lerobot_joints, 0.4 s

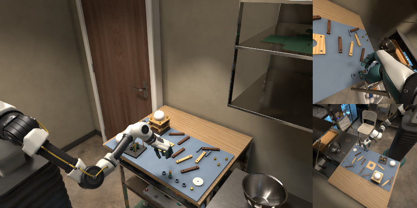R joints 16 39 90 10 -83 50, 478 -537 131, 0 0 -100, 62 -79 0, 22, tips 15 29 125, 24 65 126, 6 65 126, -10 40 66, -22 39 60. Torso joints 443. Base. Camera -339 -1043 983, 73 48 -48, 52 -85 -5
{"j1.pos": 16.3, "j2.pos": 38.5, "j3.pos": 90.4, "j4.pos": 9.6, "j5.pos": -82.6, "j6.pos": 49.9, "grip.pos": 23, "thumb_x.pos": 15.1, "thumb_y.pos": 28.5, "thumb_z.pos": 124.7, "index_x.pos": 24.2, "index_y.pos": 65.4, "index_z.pos": 125.9, "middle_x.pos": 6.0, "middle_y.pos": 65.1, "middle_z.pos": 125.6, "ring_x.pos": -10.2, "ring_y.pos": 40.0, "ring_z.pos": 66.2, "little_x.pos": -21.6, "little_y.pos": 39.1, "little_z.pos": 59.6, "t1.pos": 442.6, "forward.pos": 0.0, "left.pos": 0.0, "turn_left.pos": 0.0}

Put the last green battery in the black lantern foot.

{"j1.pos": 14.8, "j2.pos": 40.6, "j3.pos": 81.1, "j4.pos": 8.9, "j5.pos": -75.7, "j6.pos": 55.1, "grip.pos": 23, "thumb_x.pos": 15.2, "thumb_y.pos": 28.6, "thumb_z.pos": 124.7, "index_x.pos": 24.2, "index_y.pos": 65.4, "index_z.pos": 125.9, "middle_x.pos": 6.0, "middle_y.pos": 65.1, "middle_z.pos": 125.5, "ring_x.pos": -10.2, "ring_y.pos": 39.8, "ring_z.pos": 66.2, "little_x.pos": -21.3, "little_y.pos": 39.1, "little_z.pos": 59.6, "t1.pos": 442.6, "forward.pos": 0.1, "left.pos": 0.1, "turn_left.pos": 0.0}
